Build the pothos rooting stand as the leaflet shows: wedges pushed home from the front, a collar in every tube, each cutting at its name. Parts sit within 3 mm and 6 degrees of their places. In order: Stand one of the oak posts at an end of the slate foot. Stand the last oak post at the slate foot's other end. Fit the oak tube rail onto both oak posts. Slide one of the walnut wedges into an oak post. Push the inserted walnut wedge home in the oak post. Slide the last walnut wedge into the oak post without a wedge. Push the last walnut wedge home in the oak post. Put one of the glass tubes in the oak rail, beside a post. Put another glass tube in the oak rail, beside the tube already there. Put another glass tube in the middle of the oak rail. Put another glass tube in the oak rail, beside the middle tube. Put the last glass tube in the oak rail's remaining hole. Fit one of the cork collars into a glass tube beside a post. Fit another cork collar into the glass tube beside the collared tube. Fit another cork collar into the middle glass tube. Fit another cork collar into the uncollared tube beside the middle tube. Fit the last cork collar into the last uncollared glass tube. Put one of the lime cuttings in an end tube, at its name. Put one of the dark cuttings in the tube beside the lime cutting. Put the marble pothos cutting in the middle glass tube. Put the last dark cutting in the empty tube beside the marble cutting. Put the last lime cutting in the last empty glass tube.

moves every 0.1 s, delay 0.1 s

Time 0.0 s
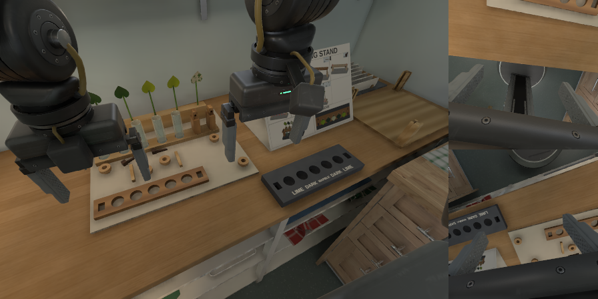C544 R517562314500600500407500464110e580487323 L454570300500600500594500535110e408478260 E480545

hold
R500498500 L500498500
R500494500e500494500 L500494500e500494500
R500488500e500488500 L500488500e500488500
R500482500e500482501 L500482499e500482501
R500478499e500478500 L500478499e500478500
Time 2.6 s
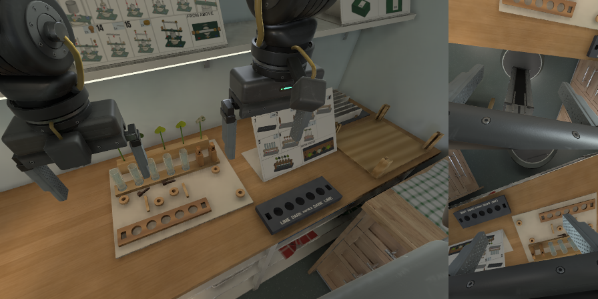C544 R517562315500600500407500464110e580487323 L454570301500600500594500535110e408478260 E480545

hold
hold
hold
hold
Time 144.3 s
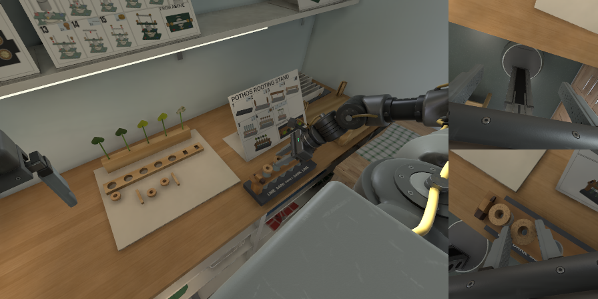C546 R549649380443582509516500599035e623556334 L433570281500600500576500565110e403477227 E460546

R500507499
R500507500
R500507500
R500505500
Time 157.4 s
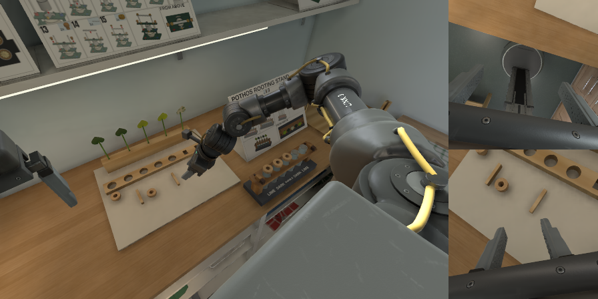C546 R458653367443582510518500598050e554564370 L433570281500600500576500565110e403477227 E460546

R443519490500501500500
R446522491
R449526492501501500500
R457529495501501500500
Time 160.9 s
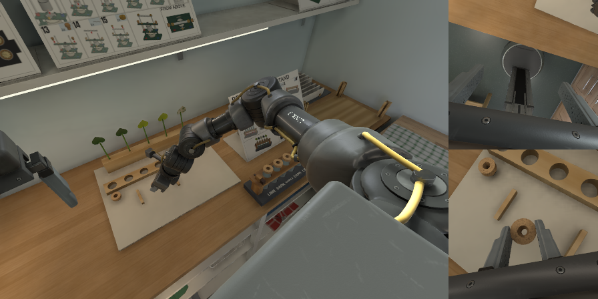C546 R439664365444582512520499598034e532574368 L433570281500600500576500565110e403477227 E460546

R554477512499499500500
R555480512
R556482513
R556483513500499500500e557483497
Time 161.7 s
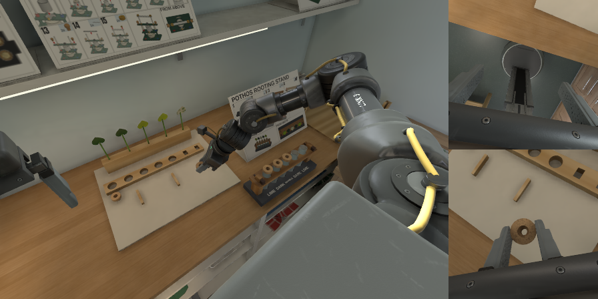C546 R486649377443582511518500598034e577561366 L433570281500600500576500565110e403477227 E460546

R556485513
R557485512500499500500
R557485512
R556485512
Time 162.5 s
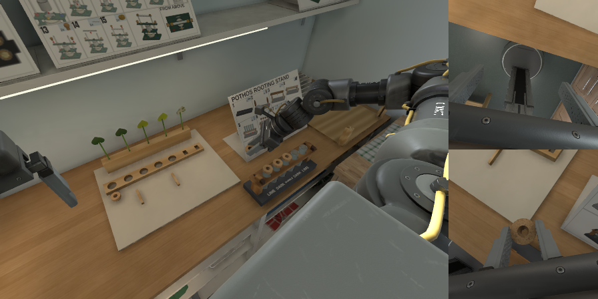C546 R528638386443582510517500599034e614556344 L433570281500600500576500565110e403477227 E460546

R558492512
R558496512
R557500512499499500500e515504481
R556505512
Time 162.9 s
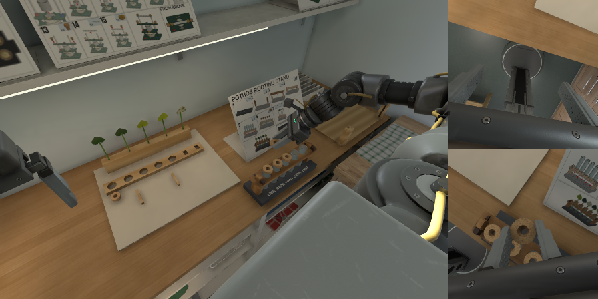C546 R554636391443582509516500599035e622555335 L433570281500600500576500565110e403477227 E460546

R551513511
R543520509
R527525505
R513526503
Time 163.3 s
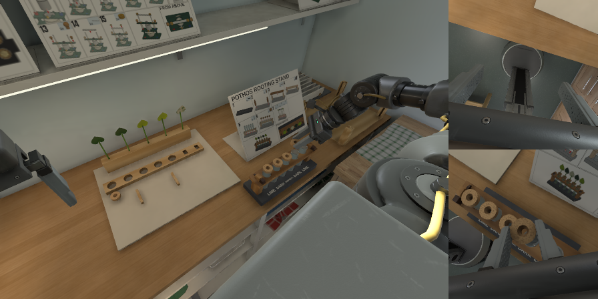C546 R569644394443582508515501599035e623556333 L433569281500600500576500565110e403477227 E460546

R503517501
R500507500
R499500499501500500500
hold
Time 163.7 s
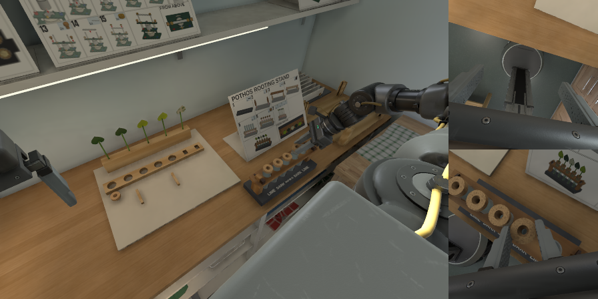C546 R569647395443582509516500599035e623556334 L433569281500600500576500565110e403477227 E460546

hold
R500502500
R499505501
R499507501
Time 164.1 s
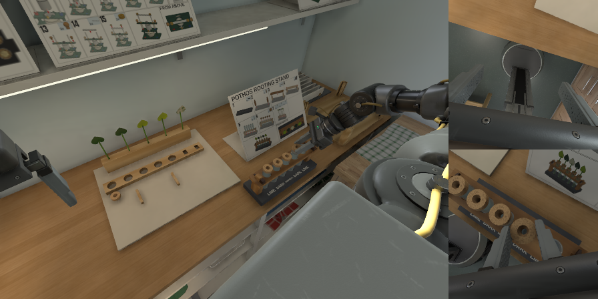C546 R569648395443582509515500599035e622556335 L433569281500600500576500565110e403477227 E460546

R500507500
R500506500
R500507499
R500507500
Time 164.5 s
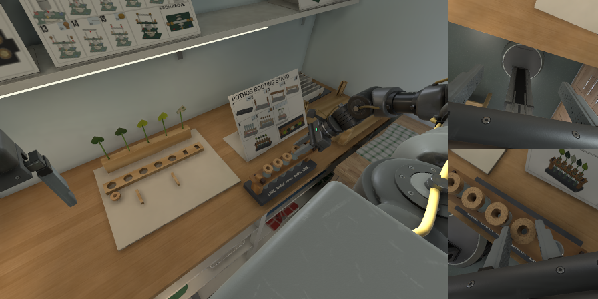C546 R569651395443582509515500599035e621557336 L433569281500600500576500565110e403477227 E460546

R500506500
hold
hold
hold
hold
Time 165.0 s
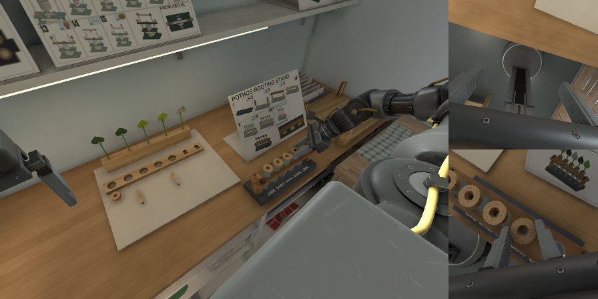C546 R569652395443582509515500599035e621557337 L433569281500600500576500565110e403477227 E460546

R500501500500500500511
hold
hold
hold
R501493500
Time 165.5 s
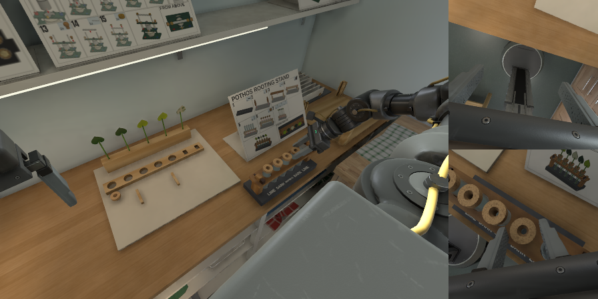C546 R569652395443582509515500599046e621557337 L433569281500600500576500565110e403477227 E460546

R504482499
R502473497
R494470495
R478472492500501500504e507501490
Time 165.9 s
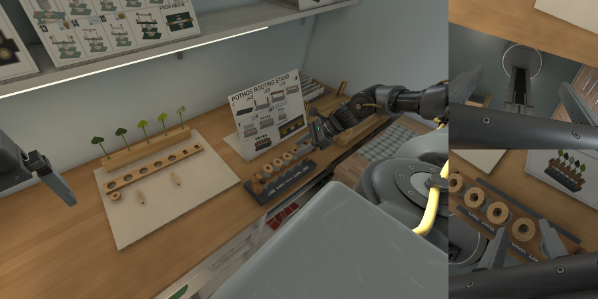C546 R569644394443582509516500599046e624556333 L433569281500600500576500565110e403477227 E460546

R462476489e503503494
R449481487500501500500
R444487486499501500500
R442491486499502500500
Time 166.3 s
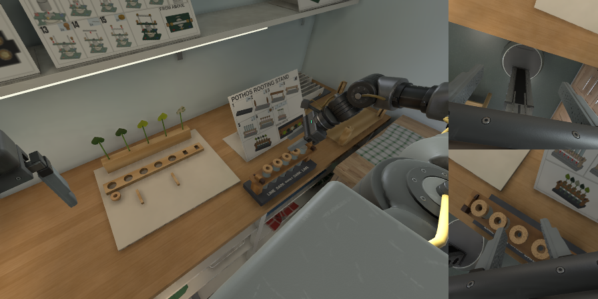C546 R554637390443582510517500599050e624556333 L433570281500600500576500565110e403477227 E460546

R442495487500502500500
R442499487500503501500
R442503487500503501500
R442506488500503501500
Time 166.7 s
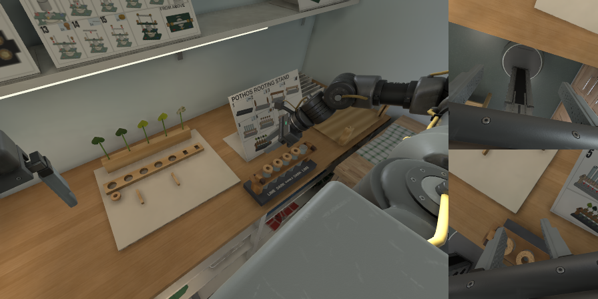C546 R532635385444582512521500598050e616556342 L433570281500600500576500565110e403477227 E460546

R442508489500503501500
R443510489500503500500e459499535
R443511489501503500500
R443512489501503500500
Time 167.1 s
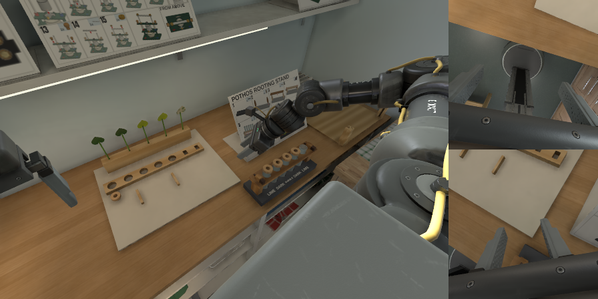C546 R509639380444582514525500597050e600555356 L433570281500600500576500565110e403477227 E460546

R443514489500503501500
R443513489500503501500
R443512489500503500500e441508523
R443510489500503500500e440505520
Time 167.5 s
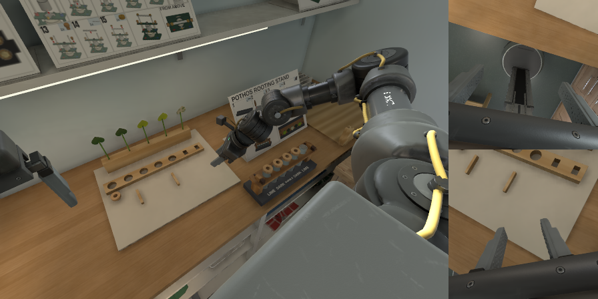C546 R486644376444581517529500596050e578559366 L433570281500600500576500565110e403477227 E460546

R443509489500503500500
R443509488500503500500
R443508488501503499500
R443508488
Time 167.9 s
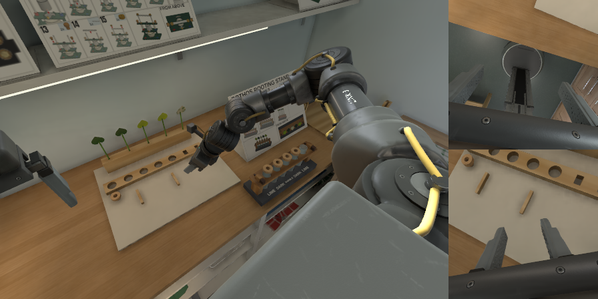C546 R464648371445582518533501595050e553562371 L433570281500600500576500565110e403477227 E460546

R443507489500502500500
R443508489500502500500e438506494
R442508488500502500500
R443509488500502500500
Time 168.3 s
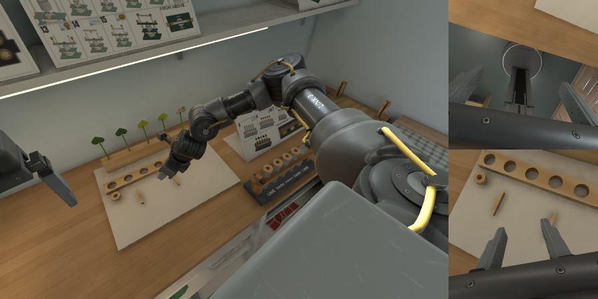C546 R438652366446582520535500594050e528565369 L433570281500600500576500565110e403477227 E460546

R443511488500502500500
R444512489500502500500
R444515489501502500500
R447519490501502500500
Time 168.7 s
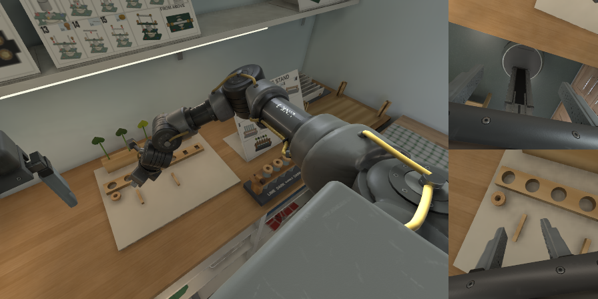C546 R415657361447582521538500592050e506571360 L433570281500600500576500565110e403477227 E460546

R450524491
R458527494500501500500
R471529498
R485523501
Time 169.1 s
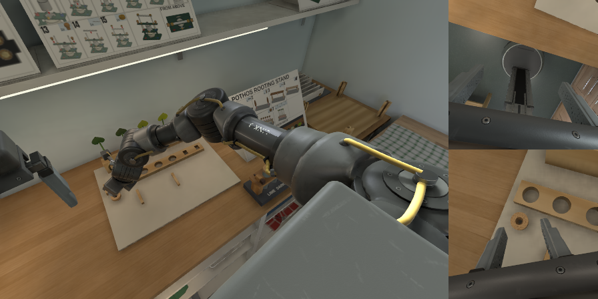C546 R399666358448582522539500592050e490580347 L433570281500600500576500565110e403477227 E460546

R496512501
R500503501
hold
hold
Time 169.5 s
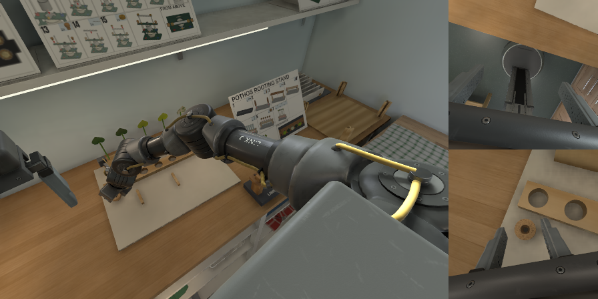C546 R397670358448582522539500592050e488582344 L433570281500600500576500565110e403477227 E460546

R499507501
R498514501
R498518501
R498516502
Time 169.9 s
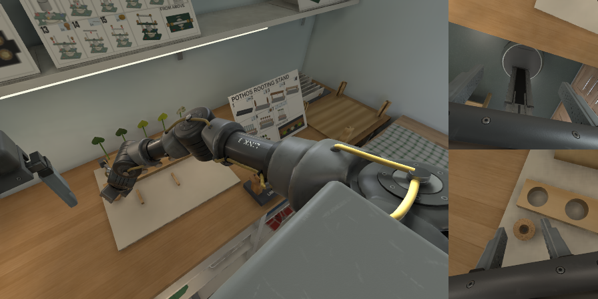C546 R396674359447582522539500592050e487585342 L433570281500600500576500565110e403477227 E460546

R498512501
R498506501
R500503500
hold
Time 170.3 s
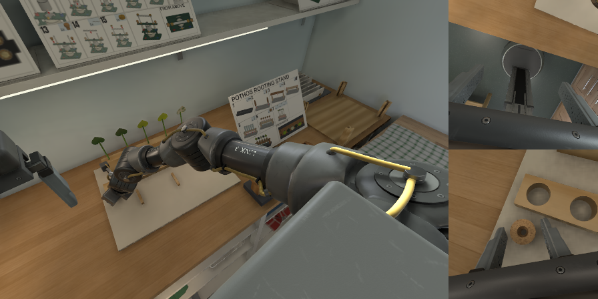C546 R395678359447582522539500592050e485588339 L433570281500600500576500565110e403477227 E460546

hold
R500500500500500500476
hold
hold
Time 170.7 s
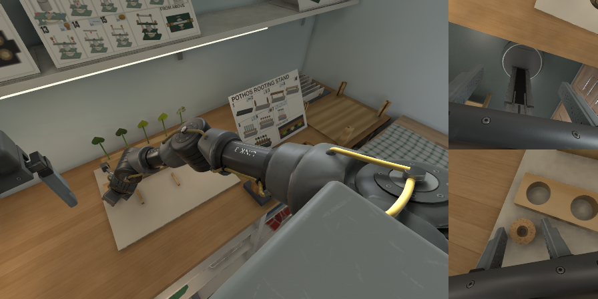C546 R395678359447582522539500592044e485588339 L433570281500600500576500565110e403477227 E460546

hold
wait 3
R500499500500500500490
hold
hold
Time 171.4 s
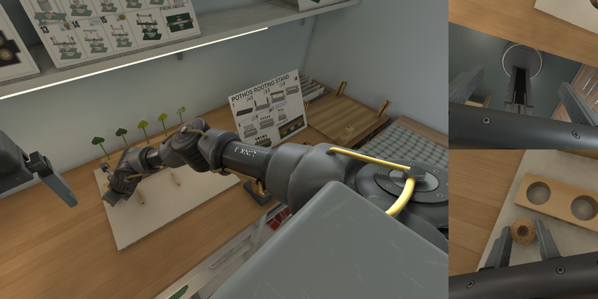C546 R395678359447582522539500592033e485588339 L433570281500600500576500565110e403477227 E460546

hold
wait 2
R502489500
R505477501
R516468505
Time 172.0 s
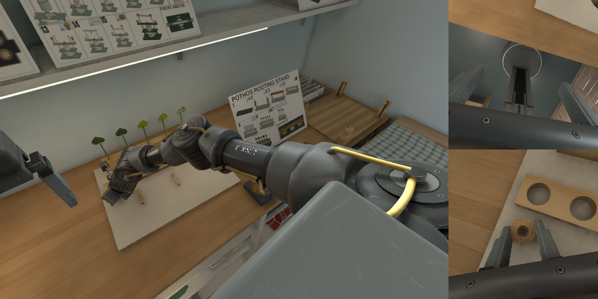C546 R396674359447582523539500592033e487585342 L433570281500600500576500565110e403477227 E460546

R530467507e532470537
R543469510500499500500e541471540
R551474512e548474538
R555479513500498500500e553478534
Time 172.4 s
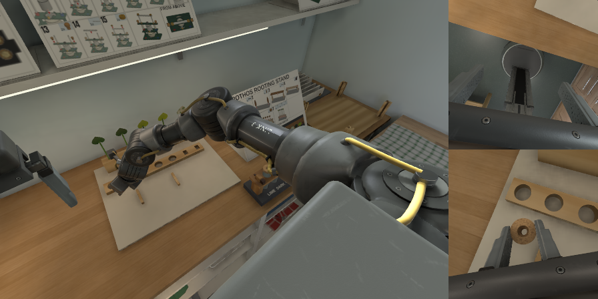C546 R413661363447582523539499592033e501574357 L433570281500600500576500565110e403477227 E460546

R556482513
R556485512499498500500
R556486513
R557488513499498500500
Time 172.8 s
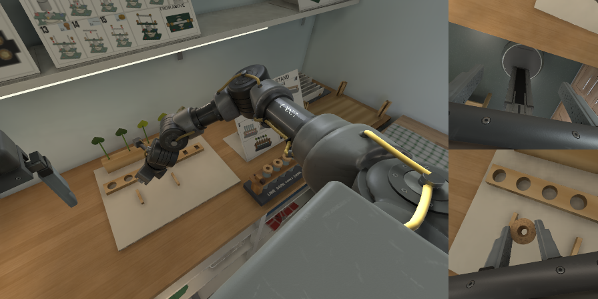C546 R433656368446582521537500593033e524567367 L433570281500600500576500565110e403477227 E460546

R557489513500498500500
R557490512500498499500
R557491512500498499500e556488504
R557491513500497500500e558488500
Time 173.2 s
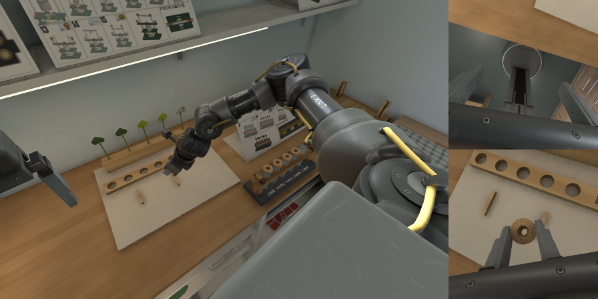C546 R455651373446582520535500594033e546563371 L433570281500600500576500565110e403477227 E460546

R558491513500497500500e562487497
R558490512499497500500
R556490512499497500500
R556490512500497500500
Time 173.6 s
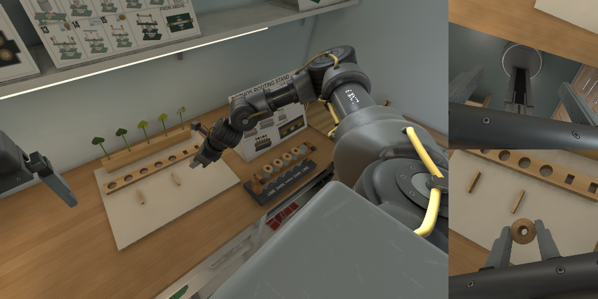C546 R480647379445582517530500595033e570559368 L433570281500600500576500565110e403477227 E460546

R556489512500497500500
R556488512500497500500
R556487512500496499500
R556487512500496499500
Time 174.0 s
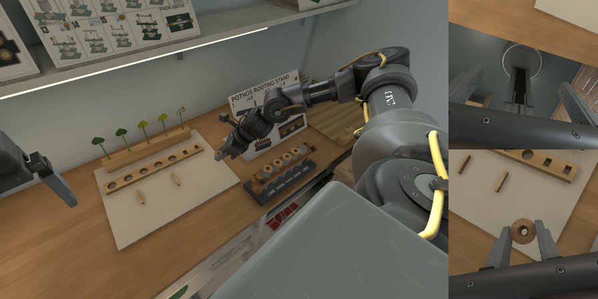C546 R503642384445582515525499597033e592556360 L433570281500600500576500565110e403477227 E460546

R556487512500497500500
R556489512499497500500
R557490513499497500500
R557491513500497500500
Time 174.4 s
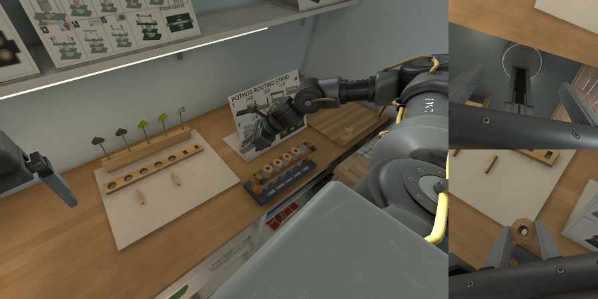C546 R522638388444582512522500598033e609555349 L433570281500600500576500565110e403477227 E460546

R557492513500498500500
R556494513500498499500
R556496514500498499500
R556498514e514504483
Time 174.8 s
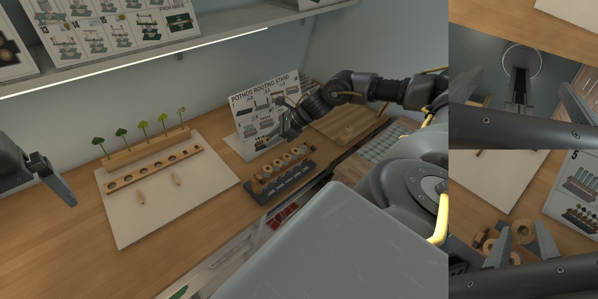C546 R545636394444582511519500598033e619556339 L433570281500600500576500565110e403477227 E460546

R557500513500498500500e512505487
R557503514
R556507513499498499500
R549514512
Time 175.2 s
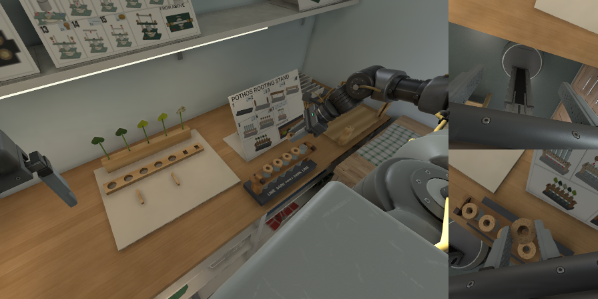C546 R570637400443582509516500599033e622556335 L433570281500600500576500565110e403477227 E460546

R540521510500499499500
R525526507
R512526503
R503517501
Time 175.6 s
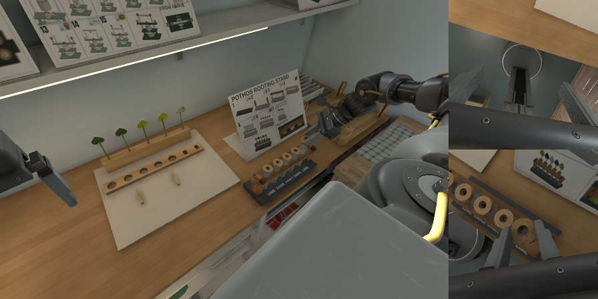C546 R579647402444582508515500599033e619557338 L433570281500600500576500565110e403477227 E460546

R501507499
hold
hold
hold
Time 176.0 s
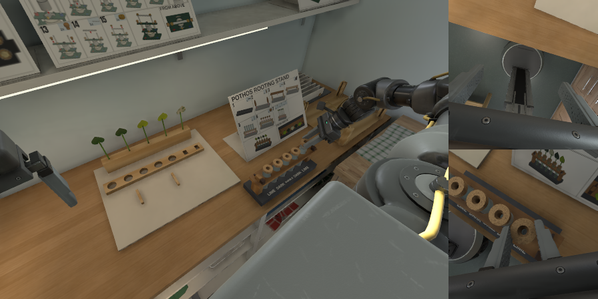C546 R579647402444582509516500599033e619557339 L433570281500600500576500565110e403477227 E460546

R500502500500500501500
R500504500
R500506500
R500507500
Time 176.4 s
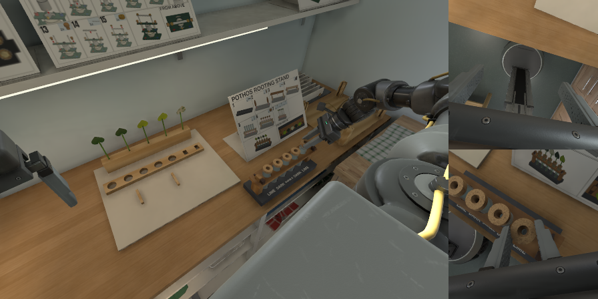C546 R579649402443582509516500599033e619557339 L433570281500600500576500565110e403477227 E460546

R500507500
R500507499
R500507499
R500505500
